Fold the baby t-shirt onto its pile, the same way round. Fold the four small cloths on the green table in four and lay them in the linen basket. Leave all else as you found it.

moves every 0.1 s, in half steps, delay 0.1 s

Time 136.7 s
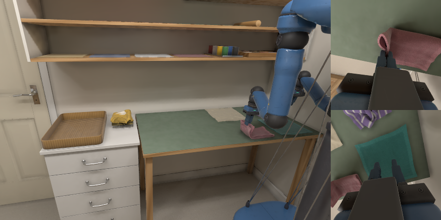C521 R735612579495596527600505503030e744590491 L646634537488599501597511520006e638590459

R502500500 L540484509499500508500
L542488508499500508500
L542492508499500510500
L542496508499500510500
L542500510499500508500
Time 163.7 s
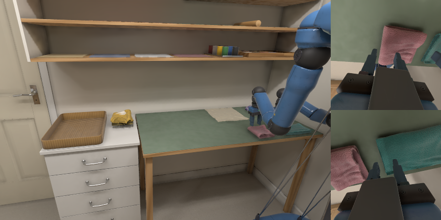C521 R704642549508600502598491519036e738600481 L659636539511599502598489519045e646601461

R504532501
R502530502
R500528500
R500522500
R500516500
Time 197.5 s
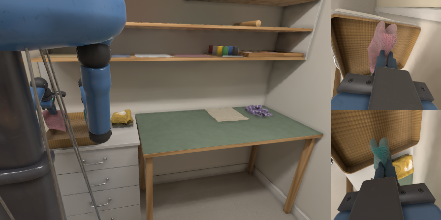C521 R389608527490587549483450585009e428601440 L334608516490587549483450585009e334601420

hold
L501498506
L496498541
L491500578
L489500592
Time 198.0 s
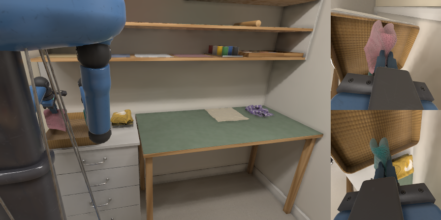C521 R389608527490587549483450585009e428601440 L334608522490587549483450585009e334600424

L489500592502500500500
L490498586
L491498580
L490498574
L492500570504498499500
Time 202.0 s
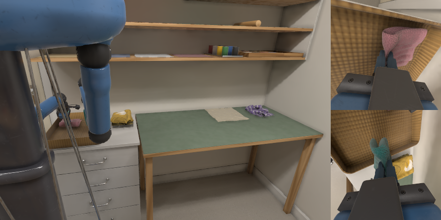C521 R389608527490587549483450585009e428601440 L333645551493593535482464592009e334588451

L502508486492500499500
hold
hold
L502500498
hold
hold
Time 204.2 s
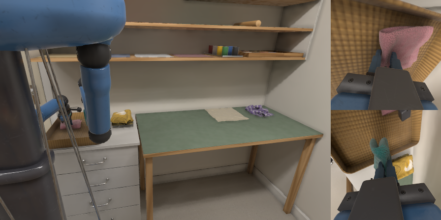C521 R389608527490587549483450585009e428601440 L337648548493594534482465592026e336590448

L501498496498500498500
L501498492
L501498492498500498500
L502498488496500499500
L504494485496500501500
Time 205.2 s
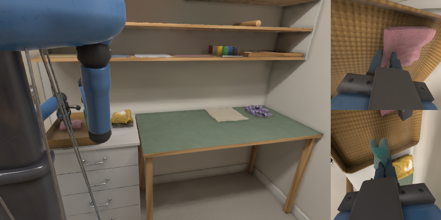C521 R389608527490587549483450585009e428601440 L339642541495596529482471594026e336592444

L500470484498500500500
L498468484502500500500
L497460478504500501500
L496450472506500501500
L493450467506500501500
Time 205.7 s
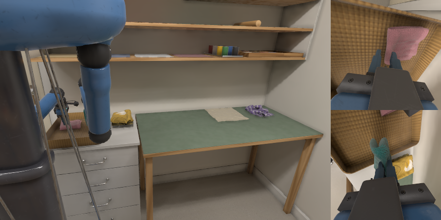C521 R389608527490587549483450585009e428601440 L338632535494595530482469593026e335595439

L493456463504500501500
L493460463504500501500
L490464461504500501503
L488468457504500501500
L488468455504500501504
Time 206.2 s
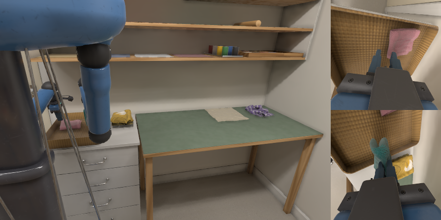C521 R389608527490587549483450585009e428601440 L336620525493593535482464592026e334598430

L487470451
L487472447502498500505
L484476446504498499500
L484478446504500501500
L485482448
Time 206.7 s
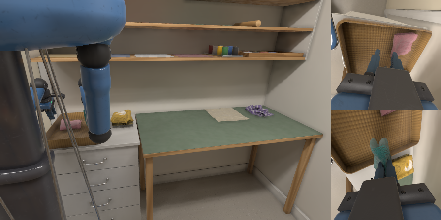C521 R389608527490587549483450585009e428601440 L332613510493592539482461590031e333602419

L485488454
L489492465502500500500
L493496477
L496498486
hold
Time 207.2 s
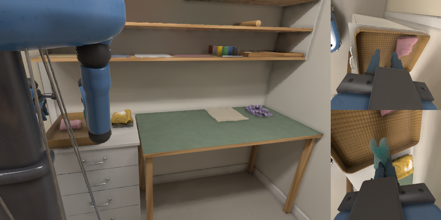C521 R389608527490587549483450585009e428601440 L329610501492591540482459589031e332603412

hold
hold
hold
R483500539
R466500577
R462498588
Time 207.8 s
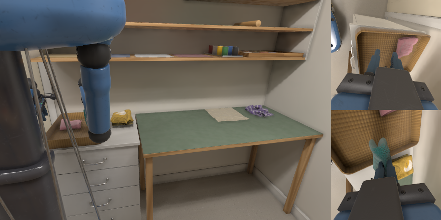C521 R387608533490587549483450585009e424599447 L329610500492591540482459589031e332603412

R463500584502500500500
R467500579
R468498573
R469498569
R471500567
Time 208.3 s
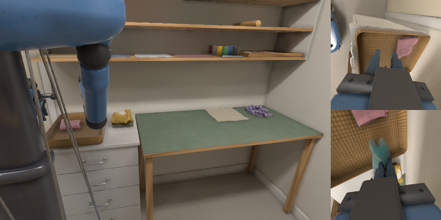C521 R378609555490587549483450585009e416591464 L328610500492591540482459589031e332603412

R473500564504500501500
R474500560
R478500556
R479500551
R480502545
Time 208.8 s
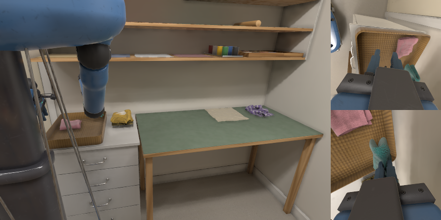C521 R371609573490586550484449584009e411581476 L328610500492591540482459589031e332603412

R484504541
R485504536502500500500
R486502532
R488502526
R491504523
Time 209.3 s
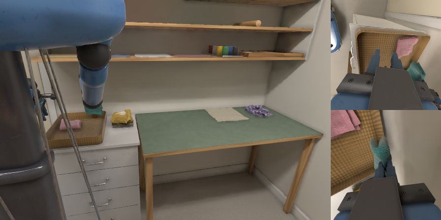C521 R367610582490586551484448584009e408575482 L328610500492591540482459589031e332603412

R493506519502500500500
R494506515
R495510509502498500500
R499520506504498499500
R501540504504500501500
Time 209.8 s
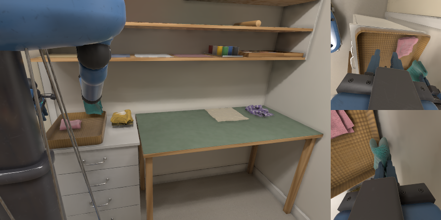C521 R365613588490585552483447583009e406570486 L328610500492591540482459589031e332603412

R500554500
R501544494
R502524488
R503520479
R506528471
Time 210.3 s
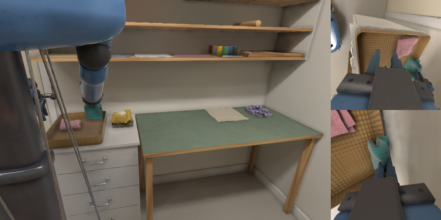C521 R365624586489584553484446583009e407574483 L328610500492591540482459589031e332603412

R508530469
R508528469498500498500
R505526467496500499500
R505526467496500499500
R507524467496500499500
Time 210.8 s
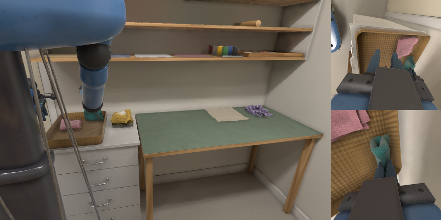C521 R367632577490585551484448584009e410581476 L328610500492591540482459589031e332603412

R507524465494498499500
R507524465492498499500
R507524467492500497500
R507526465490500497500
R507526465490500497500
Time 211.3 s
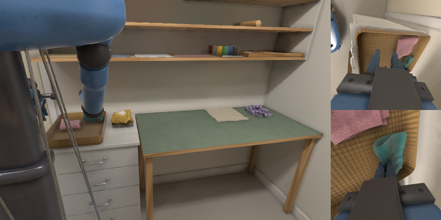C521 R369639568491589546483454587009e412586470 L329610500492591540482459589031e332603412

R507524465488500498500
R507522467488500498500
R508520469485500496500
R506518473485500496500
R503514479490500497500
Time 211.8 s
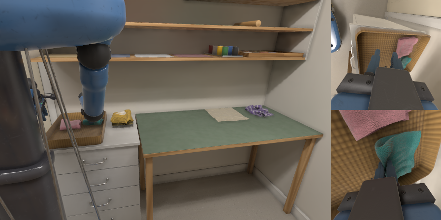C521 R370645559493594535482465592009e413587468 L328610500492591540482459589031e332603412

R504510485492500499500
hold
hold
R500500498
hold
hold
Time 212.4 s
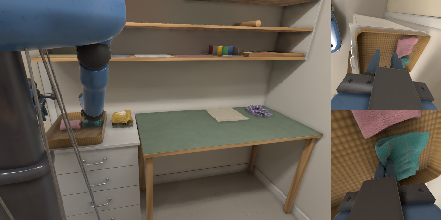C521 R371647556494595531482469593009e413587468 L328610500492591540482459589031e332603412

hold
R502502498502500500500
R503504495506500501500
R503506494508500501500
R503506494508500501500
R503506494508500503500
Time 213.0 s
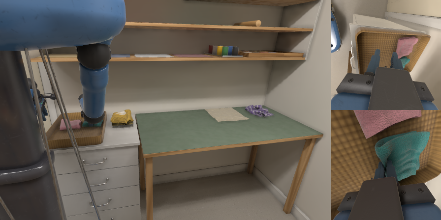C521 R371648555493593535482464592009e414590464 L328610500492591540482459589031e332603412

R503506494508500503500
hold
hold
hold
R500500500500500500510
R500498500500500500518
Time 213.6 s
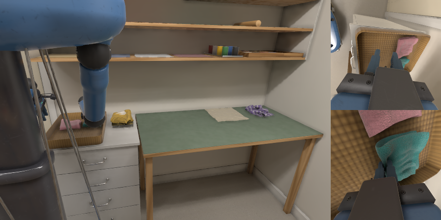C521 R372648554492591540483459590010e416592461 L328610500492591540482459589031e332603412

R500498498
R500494500
hold
R500498500
R501498496498500498500
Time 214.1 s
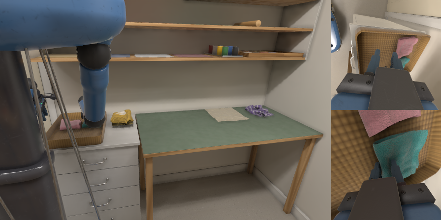C521 R372648554492591540483459590028e416592461 L328610500492591540482459589031e332603412

R505498491494500499500
R507498489492500499500
R506498487492500499500
R508494485494500499500
R510488482494500497500
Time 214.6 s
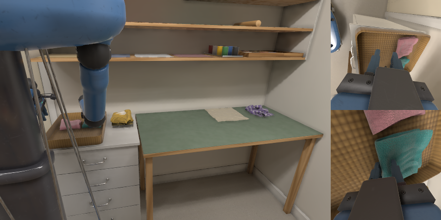C521 R373647552493593535482464592028e416592461 L328610500492591540482459589031e332603412

R511478480494500497500
R511470478492500499500
R511468478492500499500
R508470483494500499500
R505482491496500499500
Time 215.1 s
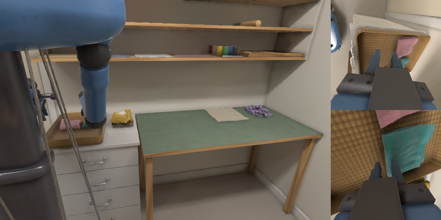C521 R376640546494596528482471594028e417593459 L328610500492591540482459589031e332603412

hold
hold
hold
R501490492502500500500
R502478484
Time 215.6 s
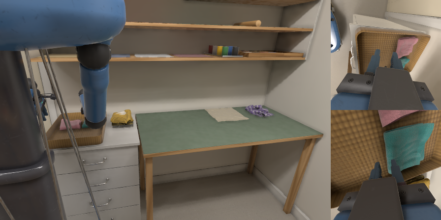C521 R376639545495596527482472594028e417593460 L328610500492591540482459589031e332603412

R505466475504500501500
R508456469506500501500
R509456464506500501500
R507458465506500501500
R509460462504500501500
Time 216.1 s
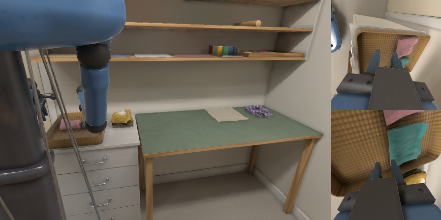C521 R378628537494594532482467593028e420597452 L328610500492591540482459589031e332603412

R511460462504500501503
R511462462504500501500
R511464460504500501500
R512464458504500499500
R514466458504500499500
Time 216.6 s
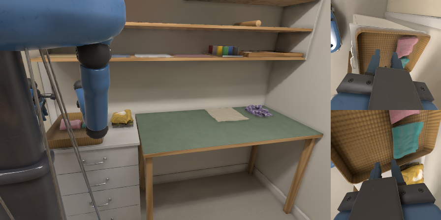C521 R381617526492593537482463591031e424600444 L328610500492591540482459589031e332603412

R513470460504500501500
R511474466
R509482475502500500500
R506488483502500500500
R505494491
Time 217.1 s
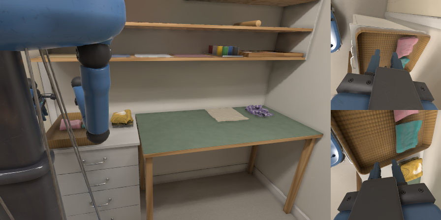C521 R384610517492591540483459590031e426601439 L328610500492591540482459589031e332603412

hold
R500500500
hold
B500499500
B500493500
B500482500
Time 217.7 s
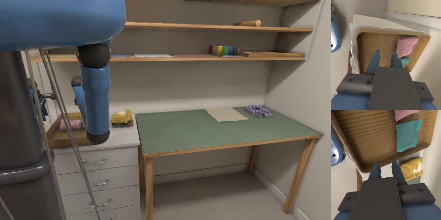C521 R384610516492591540483459590031e427601439 L329610500492591540482459589031e333603412

B500470500
B500460499
B499453499
B499448499
B499448499
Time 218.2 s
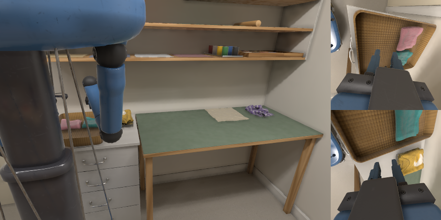C521 R404610520492591540483459590031e450601443 L349610504493591540482459590031e355603416

B500451499
B500457500
L496500501500500500500 B500465500
B500475500
B500487499
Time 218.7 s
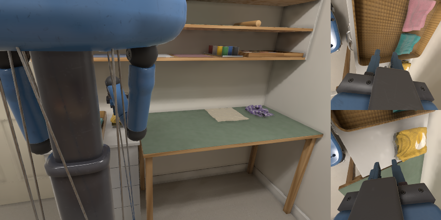C521 R428610525492591540483459590031e469601447 L372610509492591540483459590031e375603420

hold
B500500500
hold
B500497500
B500495500
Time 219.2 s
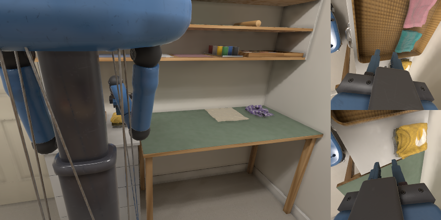C521 R430610525493591540483459590031e473601448 L374610510493591540483459590031e378603421

B500494500
B500494500
B500494500
B500493500
B499493500
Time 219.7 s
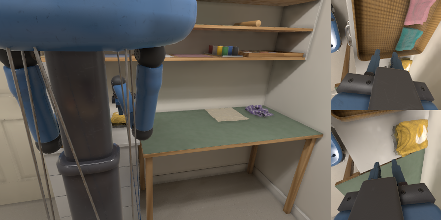C521 R434610526492591540483459590031e475601448 L378610510492591540483459590031e381603422

B499492500
B500491500
B500491499
B500491499
B500490500
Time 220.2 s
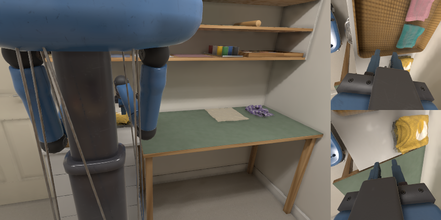C521 R439610527492591540483459590031e481601449 L383610511492591540483459590031e386603423

B500490501
B500490500
B500489499
B500489500
B500490500
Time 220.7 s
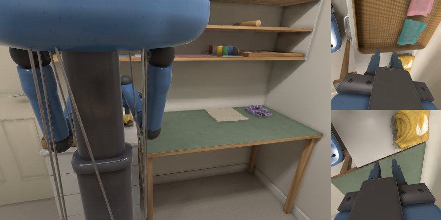C521 R444610528492591540483459590031e486601450 L388610512492591540483459590031e391603424

B500490500
B500490500
B500490500
B500491500
B500491500
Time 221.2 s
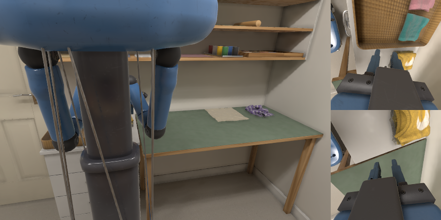C521 R449610529492591540483459590031e491601451 L393610513492591540483459590031e397603425

B500491500
B500492499
B500493500
B500494500
B500494500
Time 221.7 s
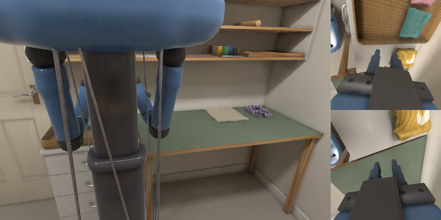C521 R454610530492591540483459590031e496601452 L398610514492591540483459590031e401603426

B500495500
B500496500
B500497500
B500497500
hold
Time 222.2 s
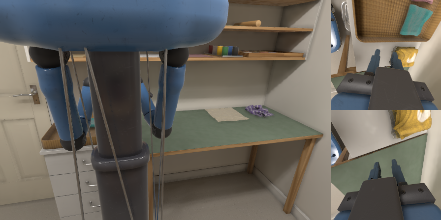C521 R457610530492591540483459590031e498601453 L401610515492591540483459590031e404603427

hold
hold
hold
hold
hold
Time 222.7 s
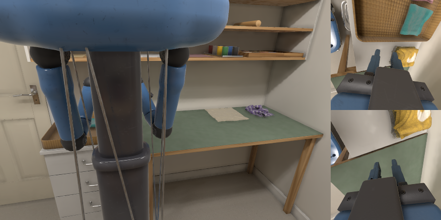C521 R457610530492591540483459590031e499601453 L401610515492591540483459590031e404603426

hold
hold
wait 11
B495496500
B486488500
B476480500
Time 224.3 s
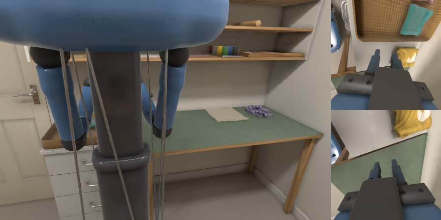C521 R458610530493591540483460590031e501601450 L402610514493591540483459590031e407603424

B471475500
B471475499
B476479499
B485487500
B495495500
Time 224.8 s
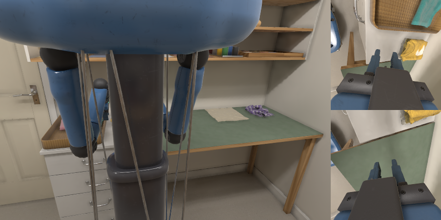C521 R475609517492591540484459590031e516601439 L419609501492591541483458589031e421603413

B501498500
B503494500
B502488500
B501482500
B501476500
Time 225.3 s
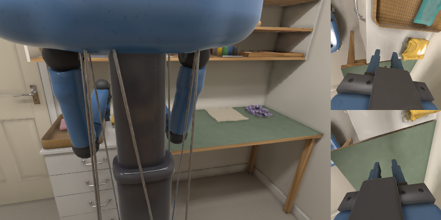C521 R475610519493591540483459590031e518601441 L419610503493591540483459590031e424603415

B501472500
B502468500
B503464500
B504461500
B504457500
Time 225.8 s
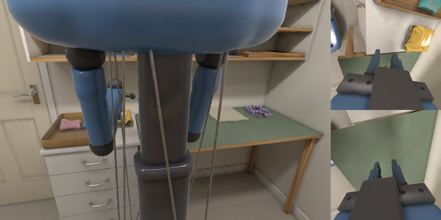C521 R494610523493591540483459590031e538601446 L438610508493591540483459590031e444603420

B504453500
B504450500
B504447500
B505444501
B505441501
